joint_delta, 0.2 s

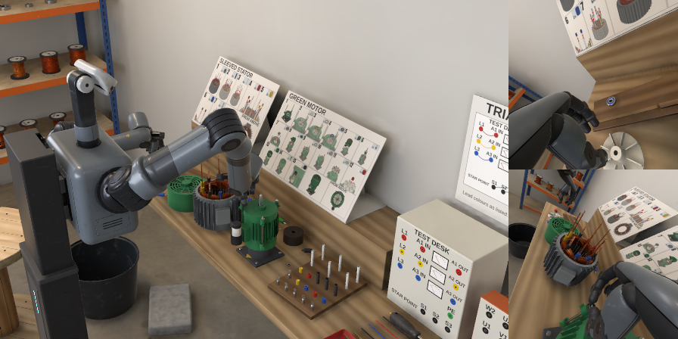R joints 125 55 -144 121 47 2 64, 517 -51 184, 0 0 -100, 50 87 0, 0, tips 16 34 108, 25 54 109, 6 45 65, -13 42 58. L joints -17 52 8 120 22 -79 61, 452 505 119, 0 0 -100, -70 -72 1, 36, tips 17 -20 123, 26 -73 125, 6 -73 125, -13 -40 67. Torso joints 660. Base. Camera -402 -1595 1292, 46 74 -48, 85 -53 0

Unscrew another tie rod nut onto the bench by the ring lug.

R482485482420267627639500t502511495i499490494m500500499r500501498 L502500498498500500500499t500500500i500501500m500500500r500500500
